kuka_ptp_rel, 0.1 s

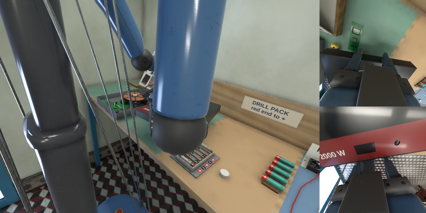R joints -54 -16 121 3 -109 39, 211 -19 975, -8 -2 -100, 27 -96 0, 60. L joints -17 22 78 -2 -96 32, 562 79 980, 7 2 -100, 27 -96 0, 60. Torso joints 845. Base. Camera -132 -424 1295, 58 69 -43, 79 -61 7

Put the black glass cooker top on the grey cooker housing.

R: GRIP(60.1)
L: GRIP(60.0)
SET_base({forward -0.3, left 1.5, turn_left -0.07})
